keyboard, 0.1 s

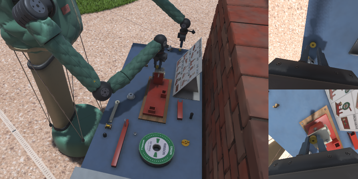R 168 963 1221, -1 100 0, 87 0 -50, 24. L 421 1068 1660, 0 100 0, -22 0 -97, 25. Base. Camera 1131, 0 70 72, 100 0 0

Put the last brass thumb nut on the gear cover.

R> q11 z15
